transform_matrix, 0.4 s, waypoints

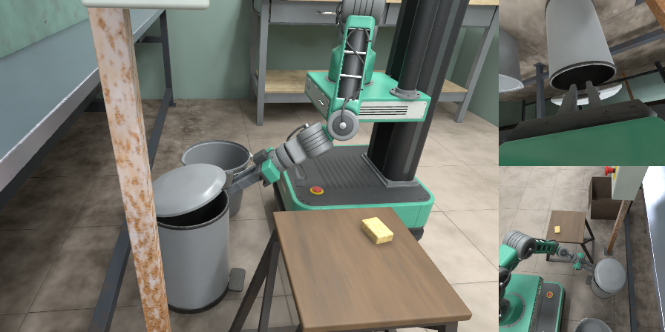R 474 315 409, 78 -17 -61, 21 98 0, 22. Camera 532 1130 945, -11 -86 -50, -99 11 3
matrix: -0.593 0.211 0.777 0.474 0.126 0.978 -0.169 0.315 -0.795 -0.002 -0.606 0.409; gripper: 0.022

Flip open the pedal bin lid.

matrix: -0.593 0.210 0.777 0.527 0.126 0.978 -0.168 0.304 -0.795 -0.002 -0.606 0.500
